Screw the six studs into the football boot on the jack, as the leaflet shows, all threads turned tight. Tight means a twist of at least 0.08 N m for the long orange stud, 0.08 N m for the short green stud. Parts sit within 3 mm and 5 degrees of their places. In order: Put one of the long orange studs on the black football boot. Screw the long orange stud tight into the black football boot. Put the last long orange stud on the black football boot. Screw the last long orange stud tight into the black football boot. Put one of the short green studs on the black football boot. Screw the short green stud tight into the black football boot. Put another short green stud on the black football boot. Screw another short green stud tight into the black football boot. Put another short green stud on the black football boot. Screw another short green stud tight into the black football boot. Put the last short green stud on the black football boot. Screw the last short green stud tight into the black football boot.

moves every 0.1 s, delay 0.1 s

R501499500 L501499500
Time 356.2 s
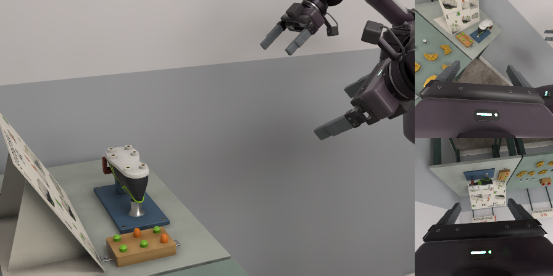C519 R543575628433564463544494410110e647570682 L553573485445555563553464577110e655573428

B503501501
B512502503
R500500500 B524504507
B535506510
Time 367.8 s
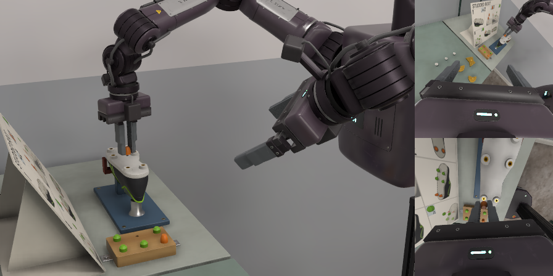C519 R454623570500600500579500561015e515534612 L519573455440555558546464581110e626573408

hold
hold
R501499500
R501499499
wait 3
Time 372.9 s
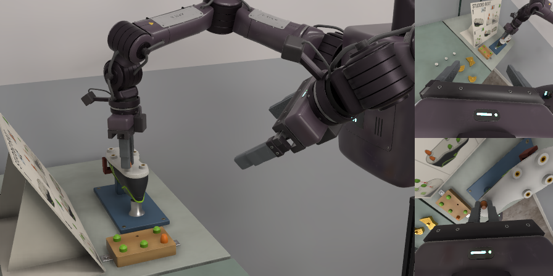C519 R454631570500600500518500598015e510549617 L519573455440555558546464581110e626573408

hold
hold
R501501501500499500510
R501501501500499500509
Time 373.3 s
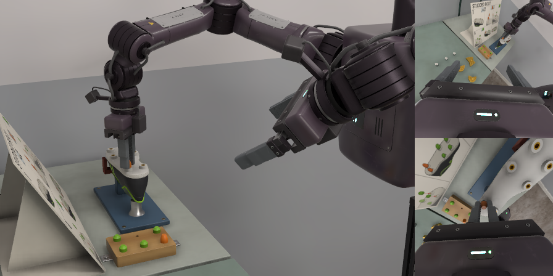C519 R454631570500600500536500593015e510549618 L519573455440555558546464581110e626574408

hold
R501500501
R502499501500496500500
R502499501500477500500
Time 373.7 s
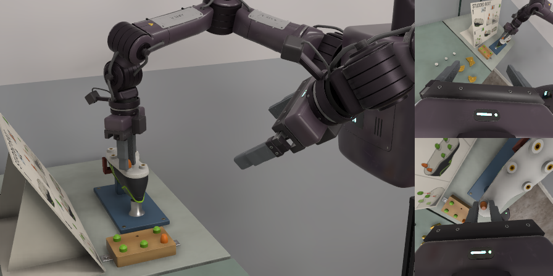C519 R454631570500600500534500594024e510549618 L519573455440555558546464581110e626574408

R501499500500457500500
R501499500500448500500e500492494
R501499501500446500500
R501499501500446500500
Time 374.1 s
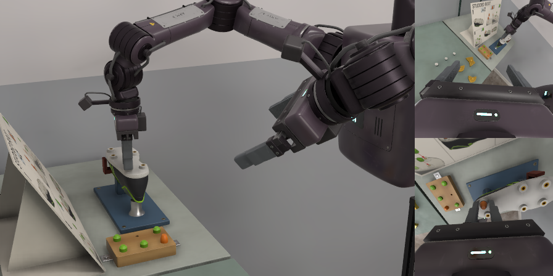C519 R454631570500600500470500595024e510547617 L519573455440555558546464581110e626573408

R501499501500446500500e501491493
R501499500500446500500 Le498500500
R501499500501446500500
R501500501501446500500
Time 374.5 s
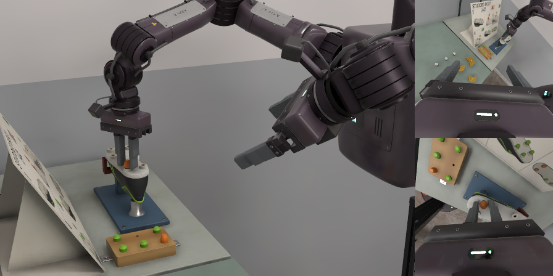C519 R454631570500600500409500542024e511543616 L519573455440555558546464581110e627573408

R501500501500446500500
R501499501500446500500
R501499501500446500500e499501498
R501499501500446500500
